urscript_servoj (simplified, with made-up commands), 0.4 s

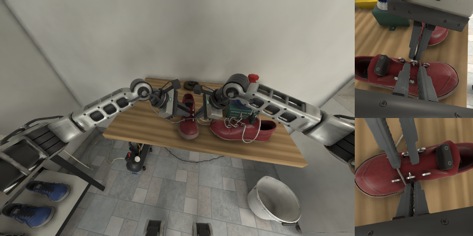R joints 64 37 -68 102 -113 70 -34, 505 -72 70, 32 39 -86, 94 0 35, 4. L joints 57 31 -61 98 -102 55 -46, 496 -18 95, 24 -73 -64, -94 0 -35, 15. Torso joints 406. Base. Camera 121 4 431, 71 3 -71, 5 -100 0
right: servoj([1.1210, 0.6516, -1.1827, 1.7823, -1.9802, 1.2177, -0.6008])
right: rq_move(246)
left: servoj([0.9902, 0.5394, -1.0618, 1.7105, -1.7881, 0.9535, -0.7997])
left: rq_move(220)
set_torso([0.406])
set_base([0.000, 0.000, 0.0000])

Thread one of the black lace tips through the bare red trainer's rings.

right: servoj([1.1271, 0.6369, -1.1848, 1.7836, -1.9867, 1.2253, -0.5851])
right: rq_move(255)
left: servoj([0.9849, 0.4900, -1.0826, 1.6644, -1.8190, 0.9320, -0.7989])
